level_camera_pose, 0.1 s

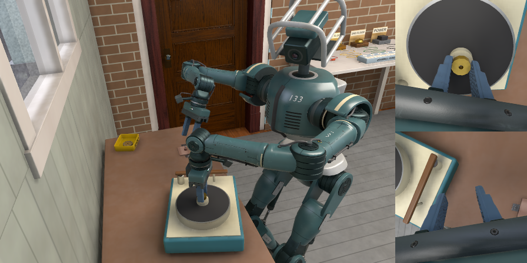R -69 601 1024, -33 90 -27, -61 1 79, 46. L -24 675 761, 0 100 0, -28 0 -96, 28. Base. Camera 818, -3 50 87, 100 6 0
R483650506467590473439501579046 L494669440500600500472500404028 B500500500

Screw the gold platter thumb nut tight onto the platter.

L494669440500600500473500404043
